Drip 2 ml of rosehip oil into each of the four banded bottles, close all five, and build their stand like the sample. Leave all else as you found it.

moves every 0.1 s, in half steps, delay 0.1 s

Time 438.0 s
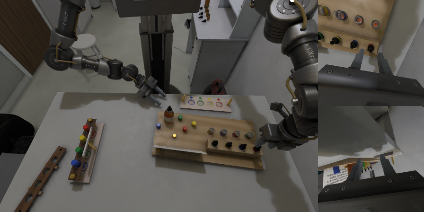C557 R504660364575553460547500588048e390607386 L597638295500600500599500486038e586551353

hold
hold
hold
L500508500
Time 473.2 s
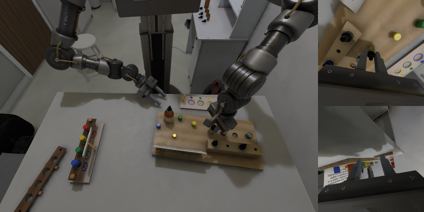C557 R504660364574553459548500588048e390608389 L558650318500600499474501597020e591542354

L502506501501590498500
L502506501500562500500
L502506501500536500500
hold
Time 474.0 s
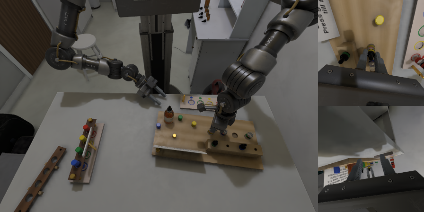C557 R504660364575553459548500588048e390608389 L558650318500600499543501590020e590540354

hold
hold
hold
R501500498
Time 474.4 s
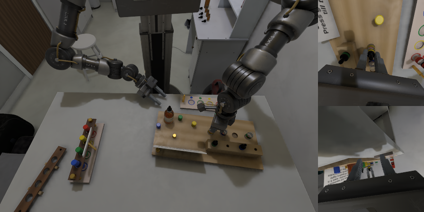C557 R504660364575553459548500588048e390608389 L558650318500600499543501590020e591540354

hold
hold
hold
R501502498500498500500 L502500501
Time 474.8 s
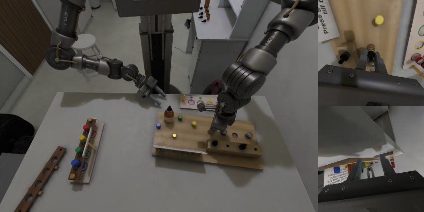C557 R504660364575553459548500588048e390608389 L558650318500600499543501590020e591540354

L502490501
R500500500 L500474500500496500500
L496458502500492500500
L489454510500478500500
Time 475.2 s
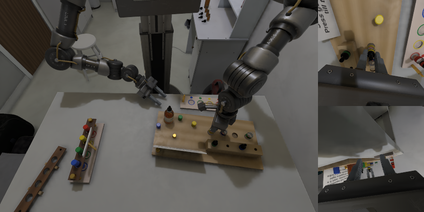C557 R504660363575553460547500588048e390608388 L558647318500600499542501591020e591538354

L481456517502458501500
L472468523502432501500
L464482530502410501500
L458494536501398498500
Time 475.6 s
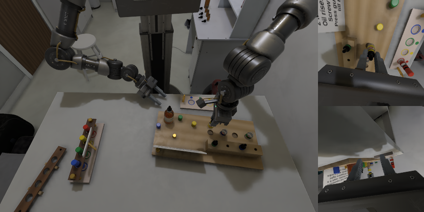C557 R504660364575553460547500588048e390608388 L554638321500600499513501599020e594534355

L456498539500392500500
L454500538500390500500
L454500538500390500500e484524495
L454500538502390501500e480522495
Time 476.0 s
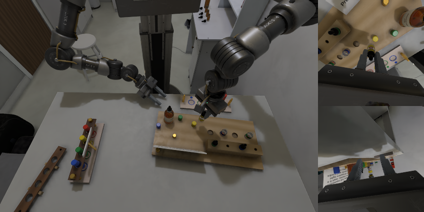C557 R504660364575553460547500588048e390608388 L545638329500600499439501579020e593540354

L454500538502388501500e483522497
L454500538500390500500e474510494
L456502539500390500500e470500492
L455498536500390500500e466494491
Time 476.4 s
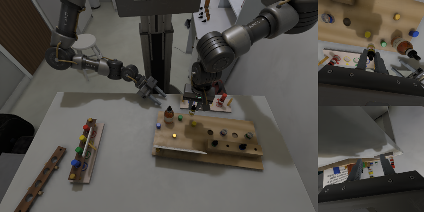C557 R504660364575553460547500588048e390608388 L535638338500600500401500510020e588544353

L454500538502390501500e463502492
R500500500 L454500538500390500500e458496492
L456500539500390500500e460498493
L456500539502390501500e457496494
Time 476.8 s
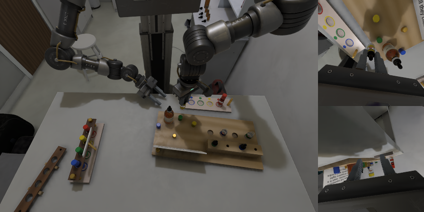C557 R504660364575553460547500588048e390608388 L526638346500600499424500435020e580543351

L454500538502388501500e456504495
L454500538500388500500e447494495
L454500538500390500500e451500497
L454500538502388501500e445496498
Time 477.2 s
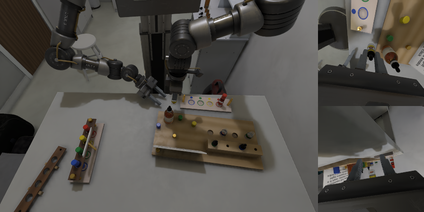C557 R504660364575553460547500588048e390608388 L516638354500600500495500400020e570543350

L457506537502392501500e453508500
L462518533500402500500e454526503
L467532529500416500500e462540506
L476544521500440500500
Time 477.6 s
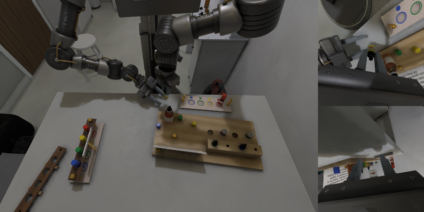C557 R504660364575553460547500588048e390608388 L507640362500600500567500426020e560545350

L486548512499462502500
L494542506499482502500
L499530502
L500516500
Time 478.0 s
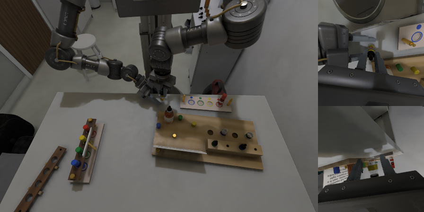C557 R504660364575553460547500588048e390608388 L503649365500600500587500451020e556554352

L500506500500500500500
hold
hold
R500500500500500500460
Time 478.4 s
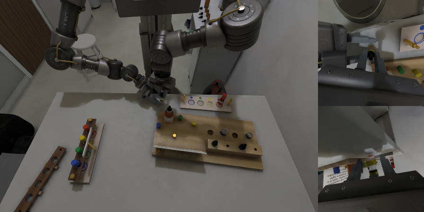C557 R504660364575553460547500588048e390608388 L503651365500600499587500451020e556556352

R500500500500500500460
R500500500500500500460
R500500500500500500471
hold
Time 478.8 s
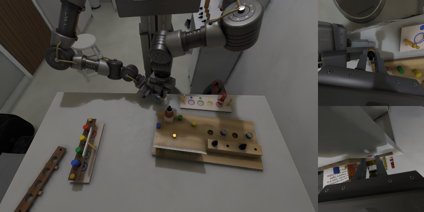C557 R504660364575553460547500588024e390608388 L503651365500600499587500451020e556556352

hold
L502500501500508500500
L502500501500522500500
L500500500501546498500
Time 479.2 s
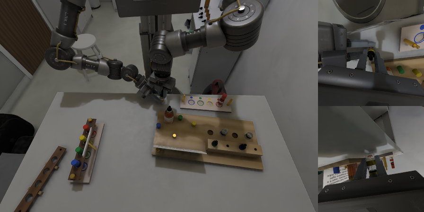C557 R504660364575553460547500588023e390608388 L503651365500600499586500449020e556556352

L500500500501576498500
L499500502500598500500e486472496
L501500503500606500500
L501500503500608500500
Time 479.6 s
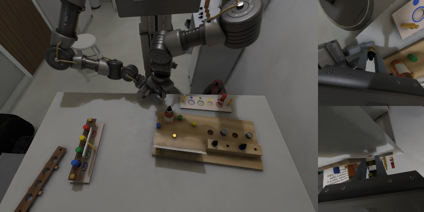C557 R504660364575553460547500588023e390608388 L503651365500600500551500414020e554552352

L499500502500608500500
L500500500500610500500
L499500502500612500500e496492500
L501500503500612500500
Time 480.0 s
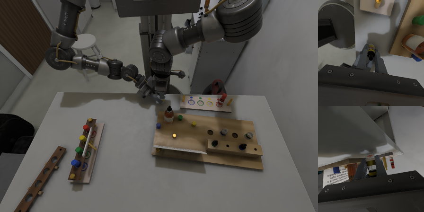C557 R504660364575553460547500588023e390608388 L503651365500600500473500404020e552548351

L501500503500610500500e500502500
L501500503500608500500
L499500502502610501500e504506500
L499500502502610501500
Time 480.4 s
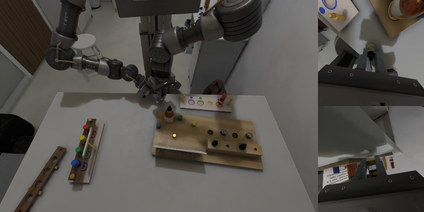C557 R504660364575553460547500588023e390608388 L503651365500600499411500454020e551547351

R501500498500500500500 L501502503500610500500e504508500
L501500503500610500500
L501500503502610501500e500500500
L502500501502612501500e504504500
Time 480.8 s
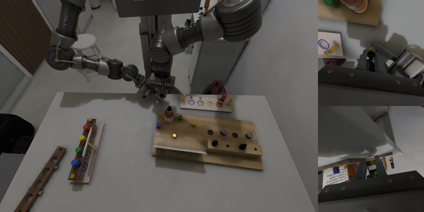C557 R504660364575553460547500588023e390608388 L503651365500600499406500533020e551547351

L501500503500608500500e504506500
L501500503500608500500e502506501
L501500503501610498500
L500502500501610498500e500502500
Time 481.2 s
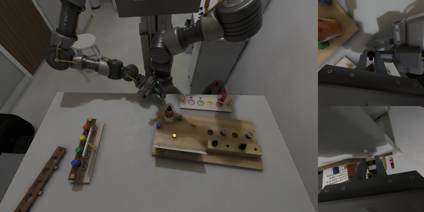C557 R504660364575553460547500588023e390608388 L503652365500600499459501591020e551548351

R498500499 L501502503503608499500
L501500503503592499500e500502500
L501502503500568500500e504508500
L498502503502540501500e506514501
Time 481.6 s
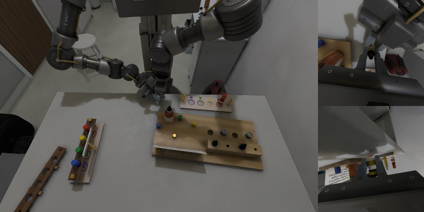C557 R504660364574553458549500587023e390609389 L503652364500600500530500595021e551547351

L498502503502520501500
hold
hold
L498502503502504501511
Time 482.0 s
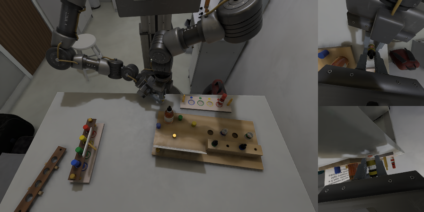C557 R504660364574553458549500587023e390608389 L503652364500600499545500589020e552549351

hold
hold
L499500502
L500498500
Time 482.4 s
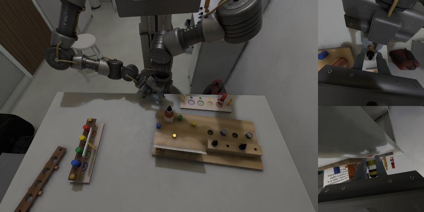C557 R504660364575553460547500588023e390608388 L503652365500600500546500589031e552549351

L500490500
L501482498
L509466493
L520454482
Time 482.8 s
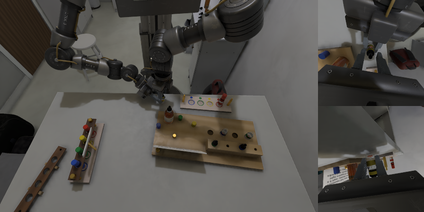C557 R504660364575553460547500588023e390608388 L503650365500600500547500588031e553547351

L537454461
L553464445
L568478431
L578490423500500500505
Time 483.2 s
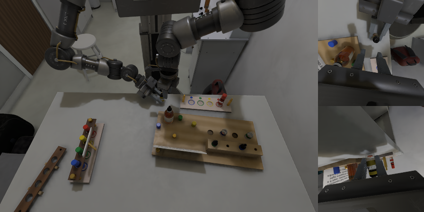C557 R504660364575553460547500588023e390608388 L510641357500600500547500588031e562539350

L582502420
L580512419
L575526423
L568538431
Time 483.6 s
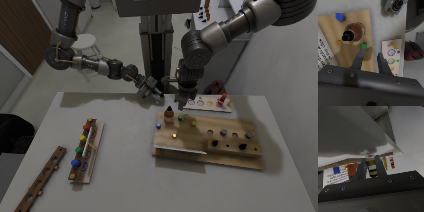C557 R504660364575553460547500588023e390608388 L527641340500600500547500588036e577537351

L554542448
L536538463498500499500
L517526482
L503512495
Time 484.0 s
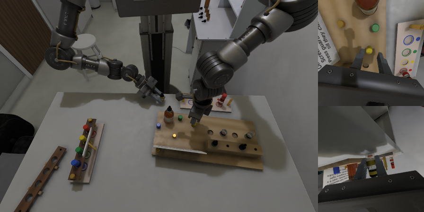C557 R504660364575553460547500588023e390608388 L539649328500600500547500588036e582542352

hold
L499500502
hold
hold
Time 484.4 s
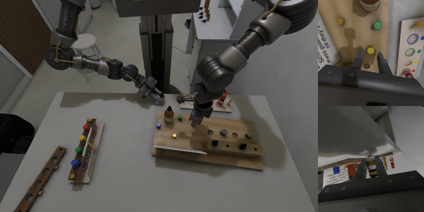C557 R504660364575553460547500588023e390608388 L540651328500600500547500588036e582543352

L500508500
L498518499
L498532499
L499538497
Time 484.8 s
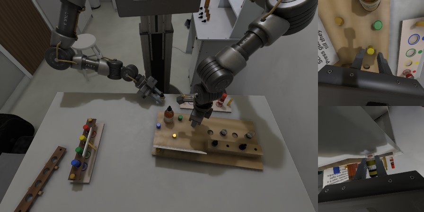C557 R504660364575553460547500588023e390608388 L540652328500600500547500588036e581544352

L500530500
L502518501
L502508501
hold
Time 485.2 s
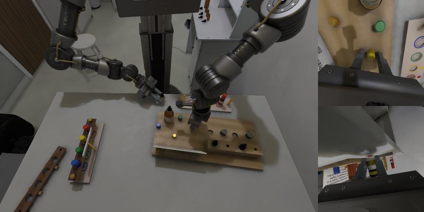C557 R504660364575553460547500588023e390608388 L540659327500600500547500588036e580549352

hold
L500500500500500500464
hold
hold
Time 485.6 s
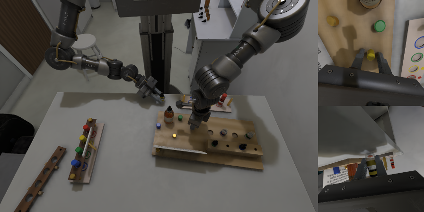C557 R504660364575553460547500588023e390608388 L540659327500600500547500588036e580549352

hold
hold
hold
hold
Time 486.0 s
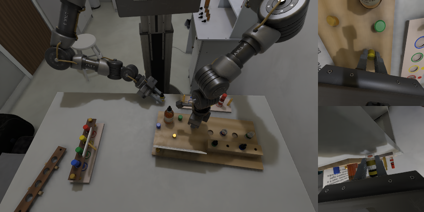C557 R504660364575553460547500588023e390608388 L540659327500600500547500588019e580549352

hold
L497492501
L494484506
L482472519500498500500
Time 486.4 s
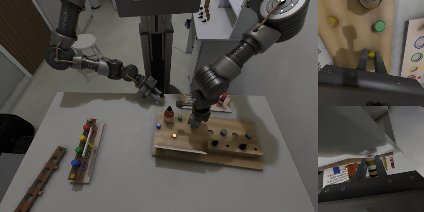C557 R504660364575553460547500588023e390608388 L539659328500600500547500588019e580549352

L467460536500494500500
L445448554500490500500
L432442569500488500500
L422446577500488500500
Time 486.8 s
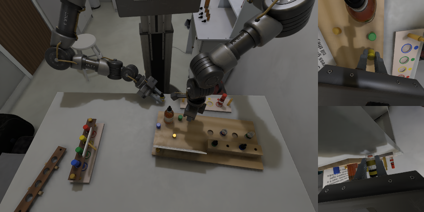C557 R504660364575553460547500588023e390608388 L533651335500600499543501590019e579544351

L419456582503488499500
L419470582503488499500e427490494
L424484578500488500500e425498498
L435494567500488500500
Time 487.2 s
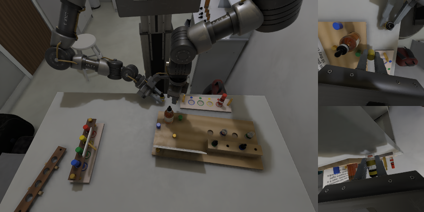C557 R504660364575553460547500588023e390608388 L515641352500600500535500594019e567540350

L448498553502490501500
L467500532
L485502517500498500500
hold
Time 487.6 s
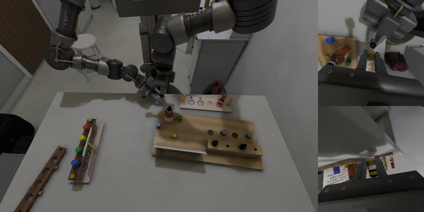C557 R504660364575553460547500588023e390608388 L504640363500600500529500596019e556541350

L499502502
hold
hold
hold
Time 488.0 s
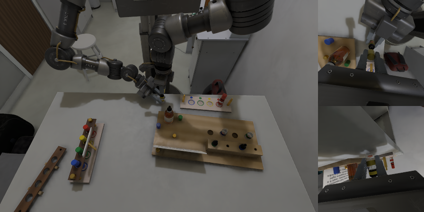C557 R504660364575553460547500588023e390608388 L504640364500600500528500596019e555542350

L500508500
L502516501
L502526501
L500532500
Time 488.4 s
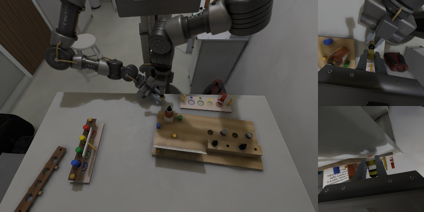C557 R504660364575553460547500588023e390608388 L504642364500600500528500596019e555543350

L500532500
L501530498
L501524498
L503528499
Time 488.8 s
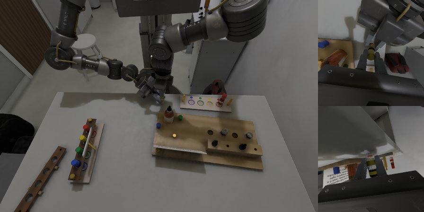C557 R504660364575553460547500588023e390608388 L503647364500600500528500596019e554548351

L503530499
L506530497
hold
hold
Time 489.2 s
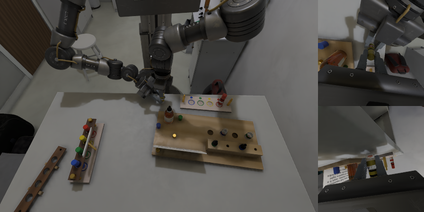C557 R504660364575553460547500588023e390608388 L503648364500600500528500596019e554548351

L506522497
L506514497
L506502497
L506492497
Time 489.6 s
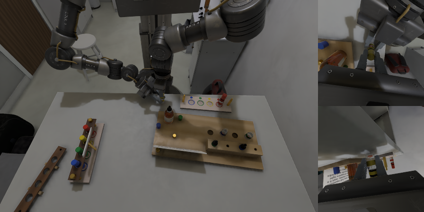C557 R504660364575553460547500588023e390608388 L503648364500600500528500596019e554548351

L504490498
L503490499
hold
hold
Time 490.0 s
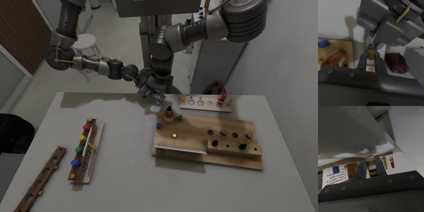C557 R505660364575553460547500588023e390608388 L503647364500600500528500596019e554548351

hold
L504496498500500500511
hold
hold
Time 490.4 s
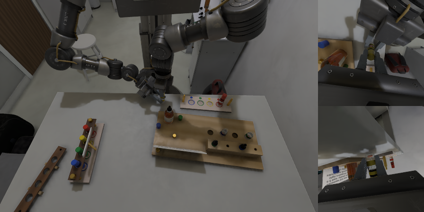C557 R504660364575553460547500588023e390608388 L503647364500600500528500596022e554548351

hold
L500498500
L500494500
L500486500500498500500
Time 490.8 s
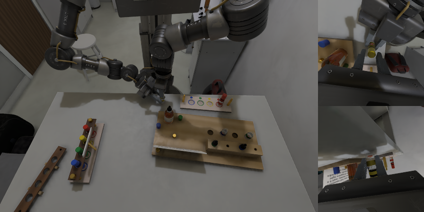C557 R504660364575553460547500588023e390608388 L504646364500600500528500596030e555547351

L506474494500486500500
L511466485500470500500
L520466474500446500500
R500498500 L530472464500424500500
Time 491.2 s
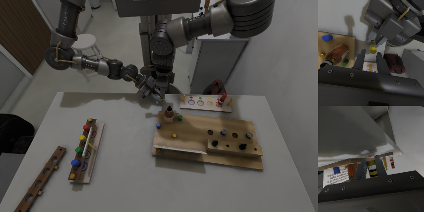C557 R504660364575553460547500588023e390608388 L505641363500600500517500598030e557544350

R500492500 L538482455500406500500
R503482499 L541494450502396501508
R504464500 L544500449502390501500
R512446500 L543500451500392500500e538492502
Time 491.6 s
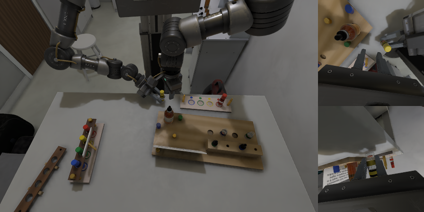C557 R504659364575553460547500588023e389607388 L512637353500600500453500588030e567543350

R530436501500502500500 L543500451499392497500e531482502
R554432504500504500500 L542498448501390498500e533496503
R581440504500506500500 L542500448500390500500e536510505
R602456504500508500500 L544502449500392500500e534514506
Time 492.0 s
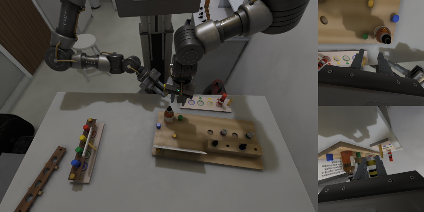C557 R510646364574553459549500587023e393607384 L521637343500600501403500526038e575542351

R613476506500510500500 L544502449500390500500e527500505
R613492506500510500500e628544508 L543500451498392499500e521496503
R611508505500508500500e626532514 L541498450498392499500e520504505
R607524507500508500500e621524522 L539498449500390500500
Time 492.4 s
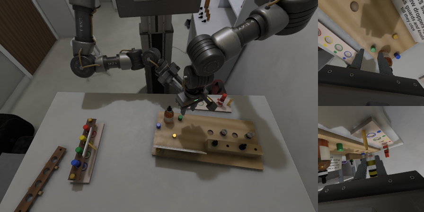C557 R533640365571553454554500584023e418616383 L531638332500600500415500448038e582543352

R591538507500508500500e599518525 L543500451500392500500e512502503
R570542504500506500500 L543502451500392500500e507496500
R543534502 L542498448500390500500e502492497
R518522501 L540500447500390500500e503504502
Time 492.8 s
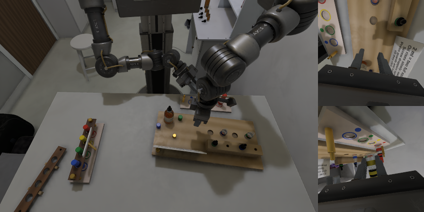C557 R553646366569553450559500581023e440620388 L540637321500600500479500402038e585544352

R504512500 L540498447498390499500e498506499
L543502451501390498500e491504499
L542500453500394500500
L536500454500404500500e483510497
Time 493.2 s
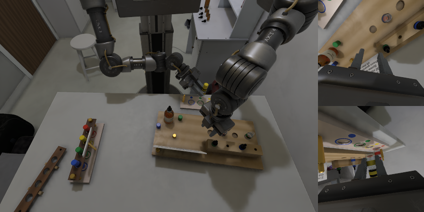C557 R556650366568553450559500581023e442621389 L549637310500600501558501418038e584544352

L529502466500424500500e482502494
L520502474498446499500
L511502485498470499500
L503504495500488500500
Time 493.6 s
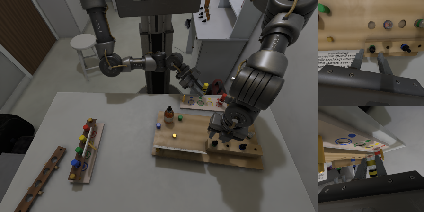C557 R556650366569553450559500581023e442621389 L555638302500600500593500464038e581546352

hold
hold
hold
hold
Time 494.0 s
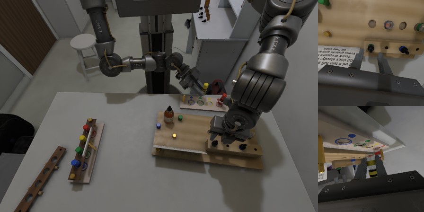C557 R556650366568553450559500581023e442621389 L556638301500600500595501469038e580547352

hold
R499498502
hold
hold
